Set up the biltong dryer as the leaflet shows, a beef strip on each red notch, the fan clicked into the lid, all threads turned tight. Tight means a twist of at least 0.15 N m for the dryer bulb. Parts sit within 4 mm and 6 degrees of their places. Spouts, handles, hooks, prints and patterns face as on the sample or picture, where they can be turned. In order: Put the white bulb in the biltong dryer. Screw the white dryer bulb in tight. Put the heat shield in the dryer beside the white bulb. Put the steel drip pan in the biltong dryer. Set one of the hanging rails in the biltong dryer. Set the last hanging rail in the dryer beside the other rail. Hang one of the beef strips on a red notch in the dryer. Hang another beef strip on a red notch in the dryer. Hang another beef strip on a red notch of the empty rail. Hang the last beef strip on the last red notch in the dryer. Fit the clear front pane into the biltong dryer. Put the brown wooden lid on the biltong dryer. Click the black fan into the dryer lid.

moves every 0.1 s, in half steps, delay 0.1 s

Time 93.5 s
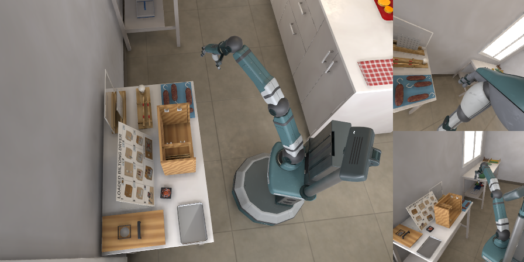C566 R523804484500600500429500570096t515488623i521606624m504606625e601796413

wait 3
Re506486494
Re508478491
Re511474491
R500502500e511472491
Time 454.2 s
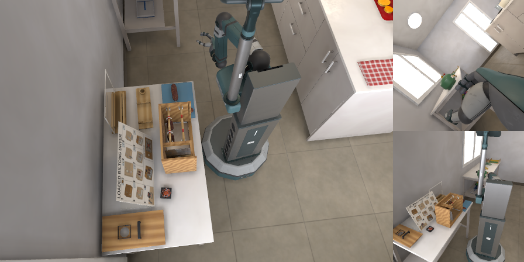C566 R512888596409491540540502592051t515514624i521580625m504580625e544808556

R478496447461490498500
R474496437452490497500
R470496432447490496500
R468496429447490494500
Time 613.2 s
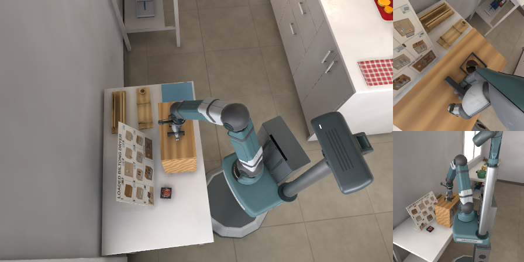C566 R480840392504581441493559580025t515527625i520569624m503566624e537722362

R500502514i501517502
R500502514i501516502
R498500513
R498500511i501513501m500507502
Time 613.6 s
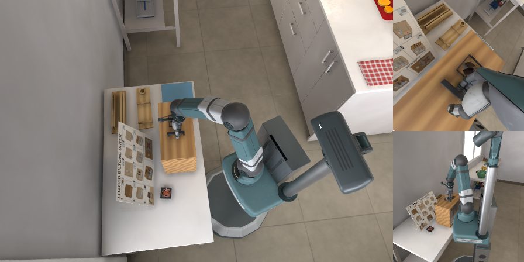C566 R480839394504580441493560580031t515527624i520574626m502573626e537722363

R500502507i501511500m501504501
Ri501509500m501501501
R501504503i501507500m502499500
Ri501505500m501497500
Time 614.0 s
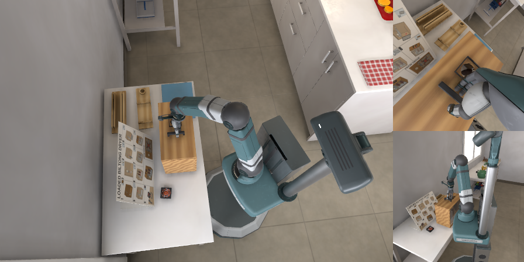C566 R480838396504580440494560580035t515527624i521577626m503576627e537722363

Ri501504500m501496499
Ri500504500m500494499
Ri500503500m500494498
Rt500494500i500507500m500501499
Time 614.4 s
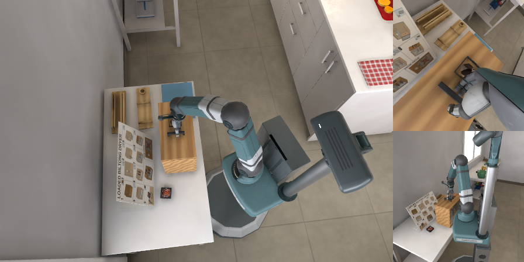C566 R480838396504580440494560580033t515526624i522576626m504572627e537722363

R498494506t500483500i500521498m500514499
R496480517500496500500t500477500i500530497m500521500
R497460522i500530496
R497444519498496499500i500522495m500510500
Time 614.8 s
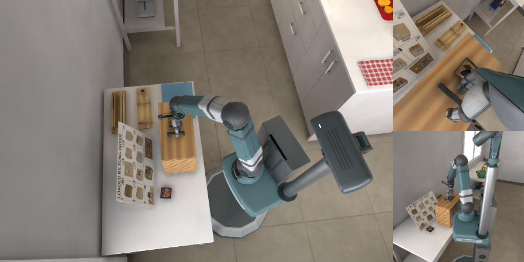C566 R479836397505580440493560580057t515513625i521590625m504581626e538722363

R493438493502486504500
R488444453508470510500i500493502
R485458421513458516500i500482504
R481472409514454519500i500482504
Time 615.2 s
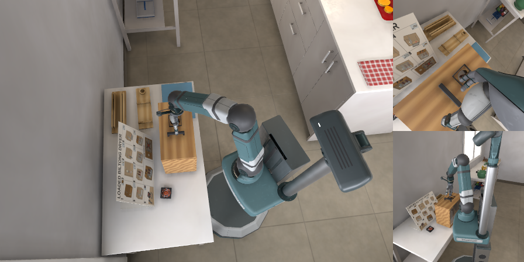C566 R478824395509582443482557580082t515503624i521609621m504591626e544719358

R481480406514452519500
R479482405514450519500i500496500
R478482402514448519500i500498500
R480484400514448519500
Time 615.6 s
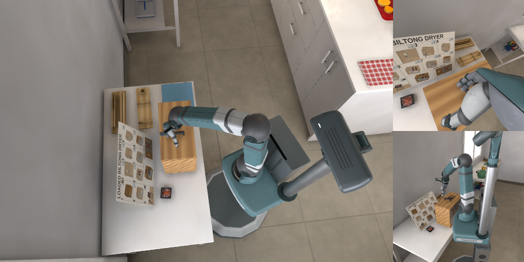C566 R474819374515590459443542570073t515503624i521591625m504591626e557716346

R478490402513450520500
R478496402513452520500
R480512400513452520500
R478532402512452522500
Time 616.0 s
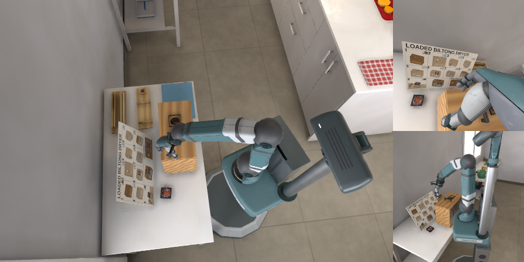C566 R470818356514596475415525547073t515502624i521591625m504591626e564716343

R479558412510456521500
R482578426510464518500
R487594443506472513500
R490604460505482511500
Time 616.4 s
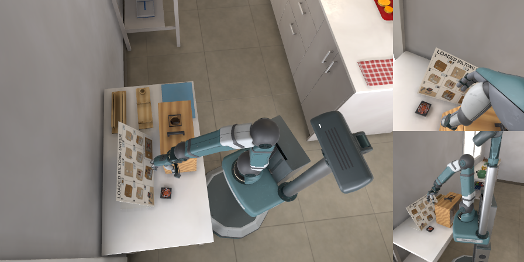C566 R466828341508599485403511523073t515502624i521591625m504591626e557716344

R492608473503488507500
R492608483501492506500
R493608488501494506500
R494608491502494504500
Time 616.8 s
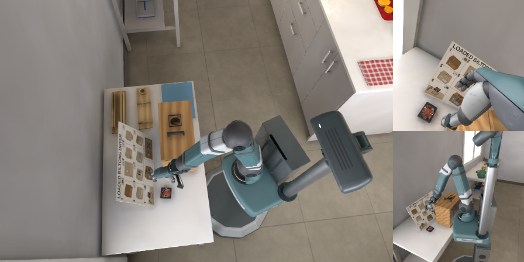C566 R464853335503599489401505512073t515502624i521591625m504591626e528723342

R494606491502494504500
R494606491501494506500
R496600492501496506500
R497590493502496504500
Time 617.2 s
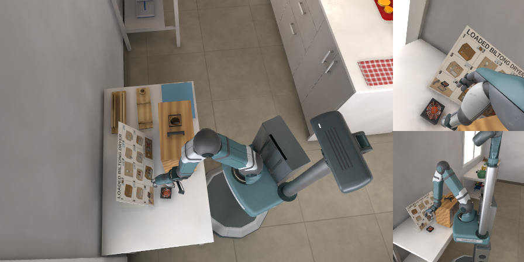C566 R463873334501600490400502508073t515502624i521591625m504591626e509735341

R499570494501496503500
R498546496
R498522499
R500508500
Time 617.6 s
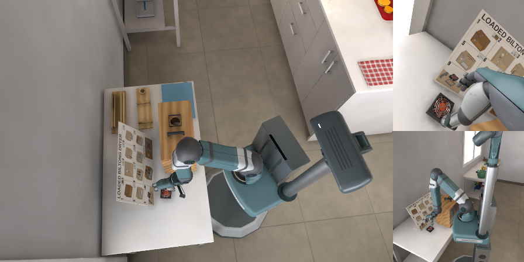C566 R462889332499600491400500506073t515502624i521591625m504591626e496749339

hold
hold
R500514500502498501500
R500532500
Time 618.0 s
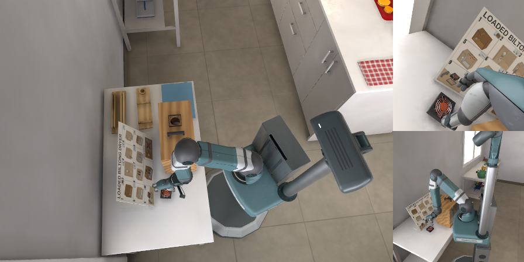C566 R462890332499600491400500506073t515502624i521591625m504591626e495750339

R498548499
R498552499
R499546497
R501536498
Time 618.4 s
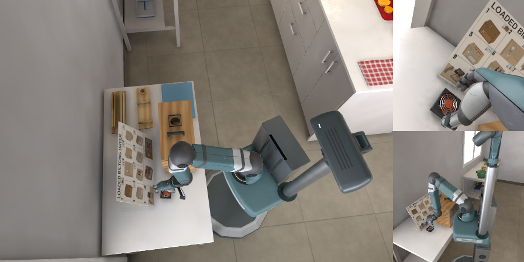C566 R462899332499600492400500505073t515502624i521591625m504591626e489758339

R500526500
R500520500
R500512500500500500500
hold
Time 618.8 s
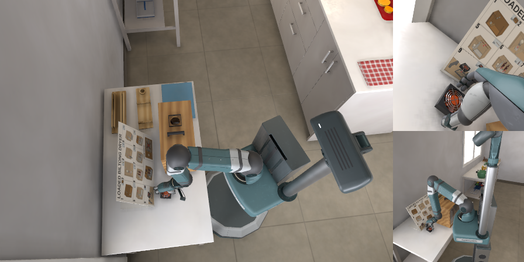C566 R461905332499600492400499505073t515502624i521591625m504591626e485766338

hold
hold
Rt500506500i500494500m500495500
hold
Ri500494500m500495500
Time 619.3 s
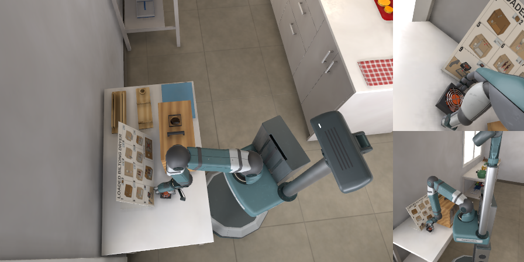C566 R462906332499600492400500505068t515505624i521588625m504589626e485766338

Rt500505500i500495500m500495500
Rt500505500i500495500m500495500
Rt500505500i500495500m500495500
Rt500499500i500499500m500495500
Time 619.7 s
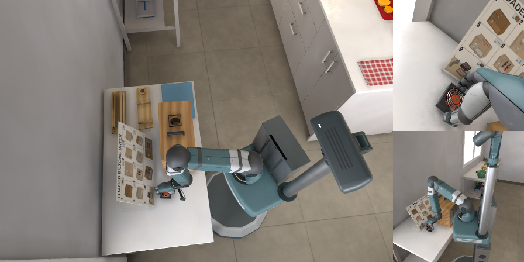C566 R462906332499600492400500505058t515510624i521583625m504583626e485766338

Rt500504500i500498500m500499499
Rt501512499i500493499m500497499
Rt501521498i500489499m500496499
Rt501521498i499487499m500494499
Rt501522498i499486499m500492499
Rt501521497
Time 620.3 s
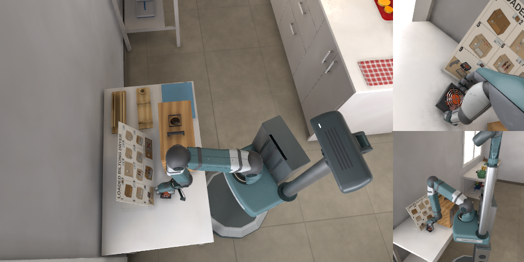C566 R462906332499600492400500505055t515512624i521581625m504582625e485766338

hold
hold
R500488500
R500476500
R500462500
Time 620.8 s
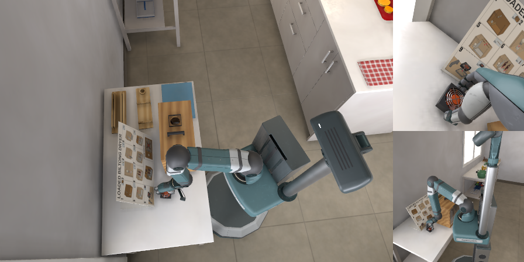C566 R462905332499600492400500505054t515512624i521581626m504582625e486765338

R500454500
R500458500
R500470500
R500484500
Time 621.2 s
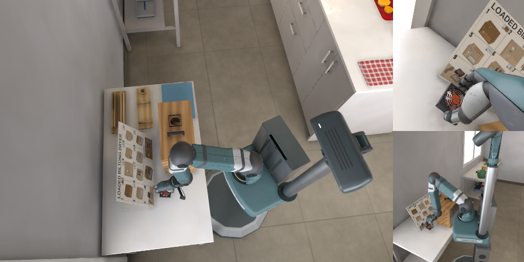C566 R462895332499600492400499505054t515512624i521581626m504582625e491755339

hold
hold
hold
R498482499
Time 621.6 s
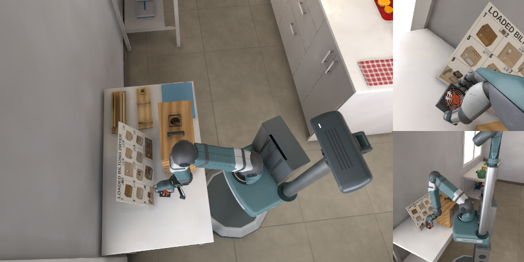C566 R462894332499600492400500505054t515512624i521581626m504582625e492754339

R497460501
R499432502
R496410502
R496394502
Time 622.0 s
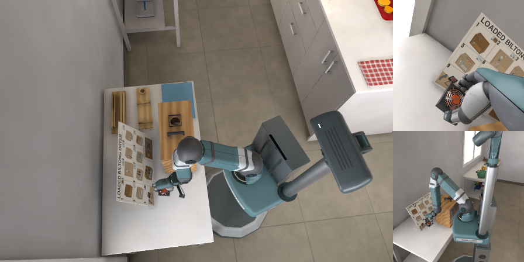C566 R461884332499600492400499505054t515512624i521581626m504582625e498746339

R496388502
R494386501
R494386501499500497500
R494384501
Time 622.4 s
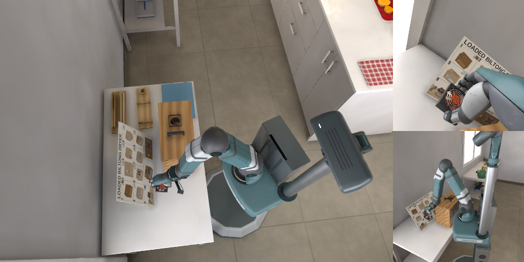C566 R460860332499600492400500505054t515512624i521581626m504582625e519728341

R494386506500502500500
R495390518500506500500
R496394536500510500500
R496406560501516498500
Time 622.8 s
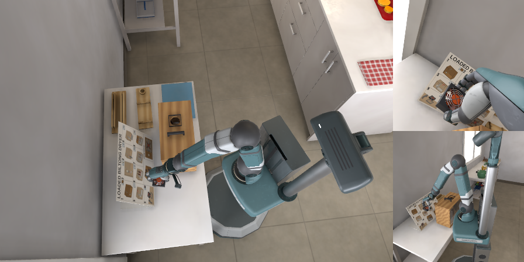C566 R459835335499600492400500508054t515512624i521581626m504582625e544718343

R498424583501522498500
R501448601500526500500
R501466615500530500500
R502480621500532500500
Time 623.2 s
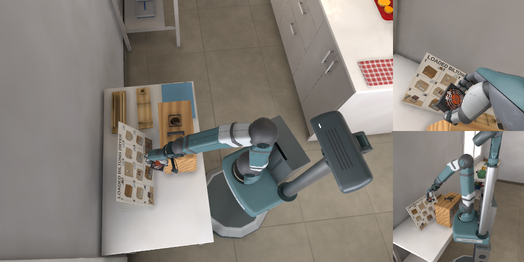C566 R459821353498600492403500525054t515512624i521581626m504582625e558716344

R501488625502532501500
R505492628502530501500
R505492628502530501500
R505492628500530500500
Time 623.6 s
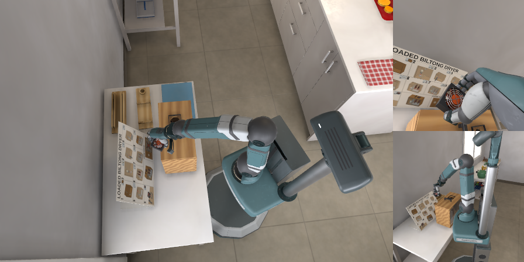C566 R459817377496600492411500546054t515512624i521581626m504582625e557716345

R505490628500528500500
R505490630503526499500
R506492629502524501500
R506492626502524501500
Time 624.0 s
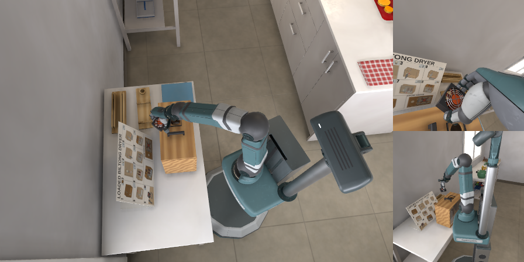C566 R460815406494600493424500565054t515512624i521581626m504582625e550717352

R507492624502522501500
R506494614502520501500
R505494597502516501500
R504496570502510501500
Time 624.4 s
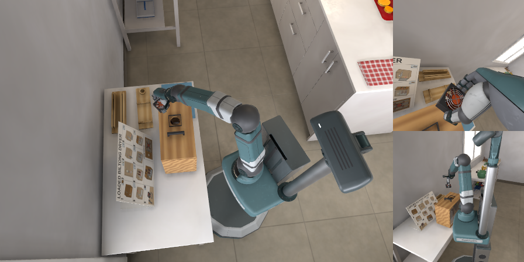C566 R460813427493600494433500574054t515512624i521581626m504582625e545719359

R504498545502506501500
hold
R502500508
R502502504500500500500
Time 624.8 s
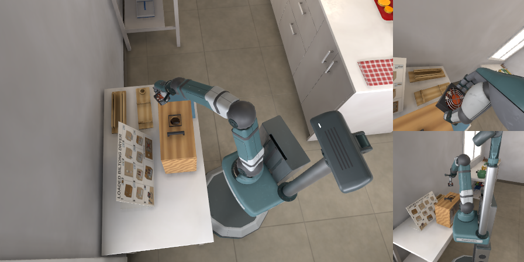C566 R460812435493600495436499577054t515512624i521581626m504582625e542720363

hold
hold
B497500504
Rt500521497i500486498 B490500511
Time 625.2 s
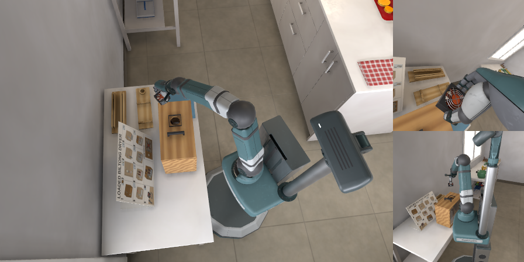C566 R460812435493600495436499577054t515512624i521581626m504582625e543721363

B483500521
R503498499 B476499529
B469499537
B462499543
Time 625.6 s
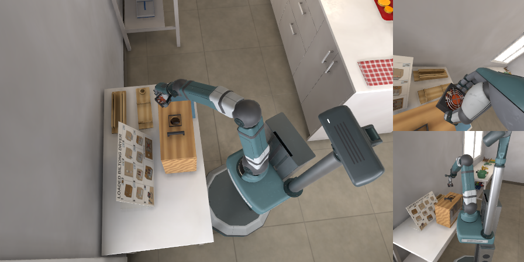C566 R462812430493600495431499572054t514512624i521581626m504582625e547721364

B457498550
B451497558
R499500497 B446497563
B442496567
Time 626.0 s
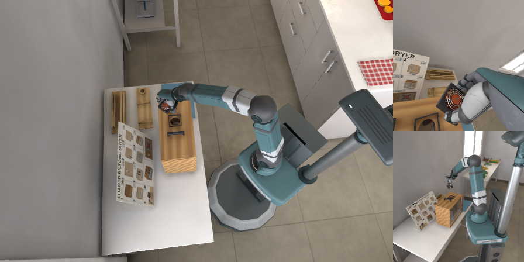C566 R468812419494600494419499558054t514512624i521581626m504582625e566721371

B438496572
B434495576
B433495578
B430495582
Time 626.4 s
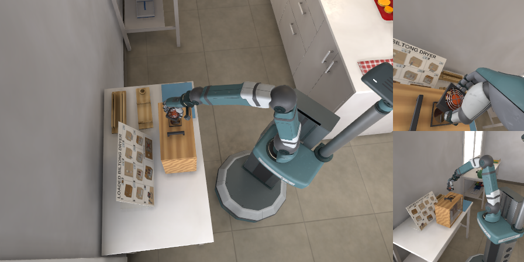C566 R479812408496600492408499538054t514512624i521581626m504582625e585721383

B429494582
B428494584
B429494582
B430494580
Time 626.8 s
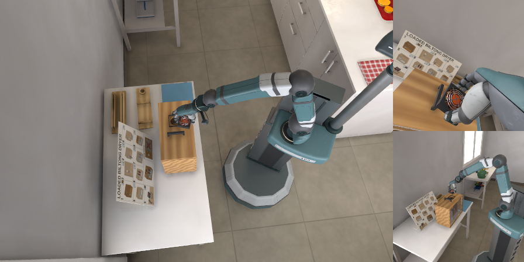C566 R494812399498600492401499514054t514512624i521581626m504582625e602721401

Rt502521497 B432495579
B434495575
B437495572
B440495569
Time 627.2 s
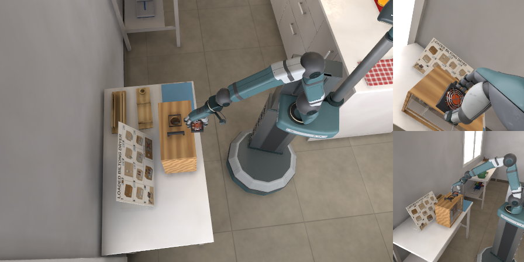C566 R509812393500600491400499491054t514512624i521581626m504582625e614721421

B445496562
B450497556
B456497551
R498500499 B461497545
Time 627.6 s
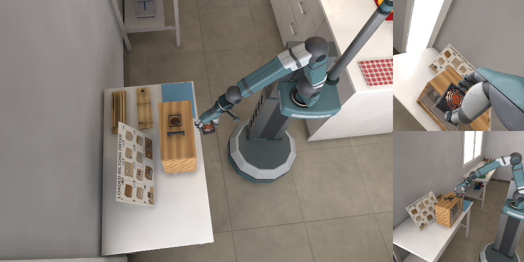C566 R519812393501600491403499475054t514512624i521581626m504582625e618720434

B467498537
B474498527
B481499519
R499500497 B488499511
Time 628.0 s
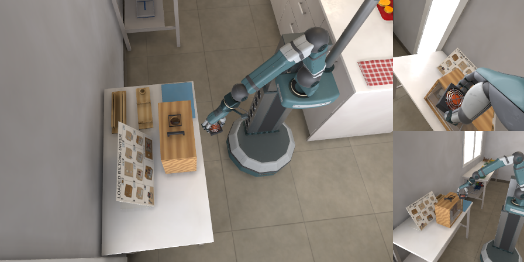C566 R527812393502600492407499464054t514512624i521581626m504582625e621721447

R500500500
hold
hold
hold
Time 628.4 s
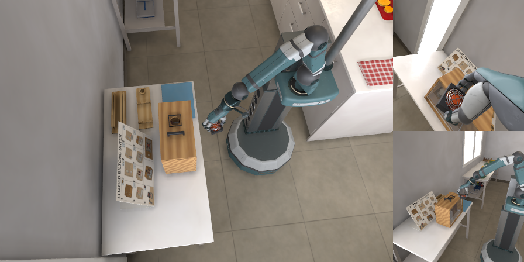C566 R527812393502600492407499464054t514512624i521581626m504582625e621720448

hold
hold
hold
hold
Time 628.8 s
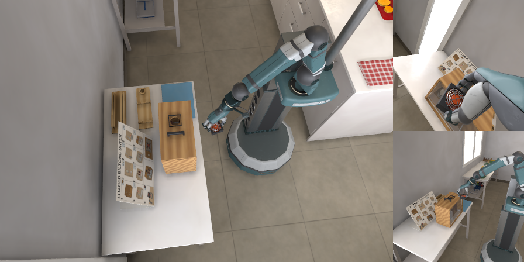C566 R527812393502600492407499463054t514512624i521581626m504582625e621720448

hold
R486506507500502500500 B500500500
R468512515500506500500
R447520522500510500500t503521497
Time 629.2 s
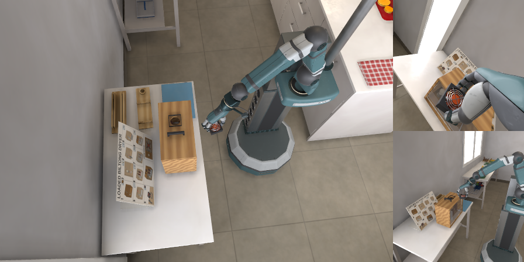C566 R524814394502600492406499465054t514512624i521581626m504582625e619721448

R429526532500512500500
R416532540500514500500
R406534544499516502500
R404536544499516502500
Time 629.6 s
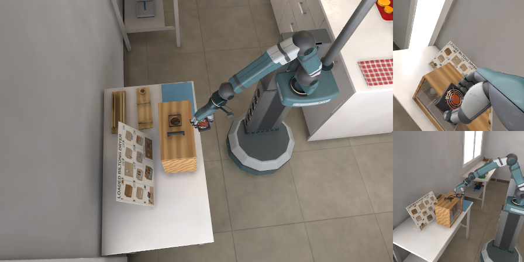C566 R510819401502600491404500473054t516512625i521581626m504581625e610725446

R404538547499514502500
R404538547499514502500
R407534547499512502500
R418530541499510502500
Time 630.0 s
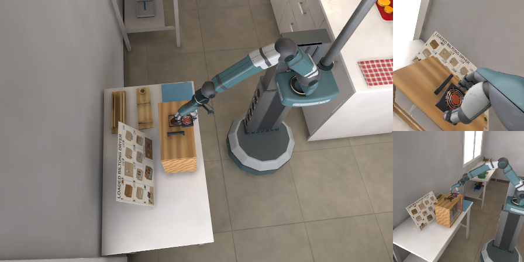C566 R487828411501600491401500485054t516512625i521581625m504581625e591738446

R432526534499508502500
R452518526499506502500
R470510516t500521497m501493499
R485504509
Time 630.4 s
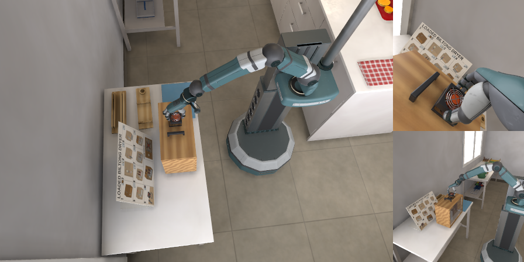C566 R476832416500600490401499489054t516512625i521581625m504581625e584745446

R495500504500500500500
hold
hold
R501488510502500501500
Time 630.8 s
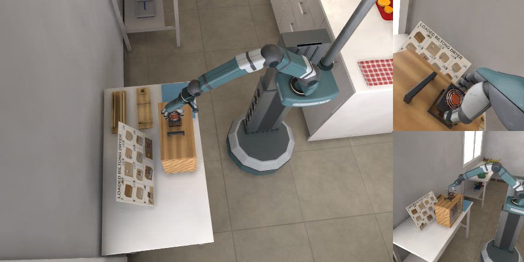C566 R475832417500600491401499490054t515512624i521581626m504582626e583746447

R498476521
R498462532502502501500
R497458537503502502500
R496466531504500501500
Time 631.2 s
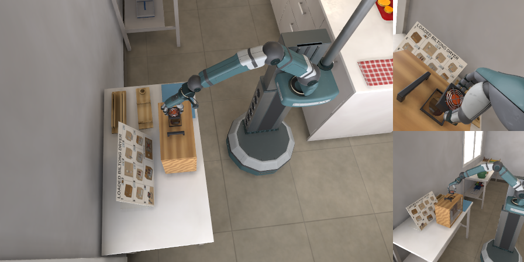C566 R475826423499600492400498490054t515512624i521581626m504582626e585743449

R498476521
R499488509
hold
hold
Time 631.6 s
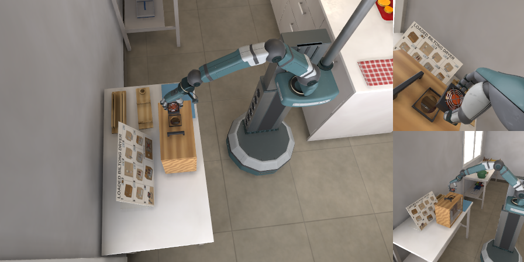C566 R474823425499600494400499490054t515512624i521581626m504582626e585742450

hold
B504500500
B514500500
B524500501
B524500504
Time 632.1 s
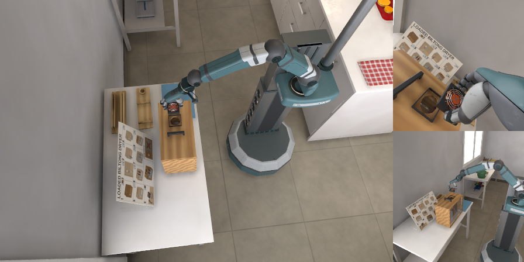C566 R474822425499600493400499491054t515512624i521581626m504582626e586742448

B513500505
hold
hold
hold
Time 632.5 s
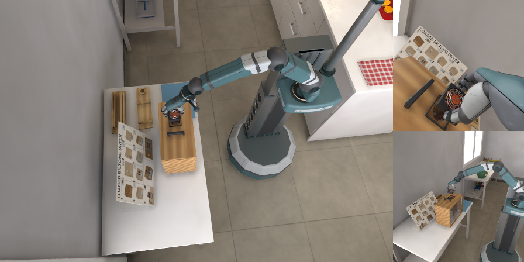C566 R476823416499600493401499490054t515512624i521581626m504582626e587742442

hold
hold
hold
hold
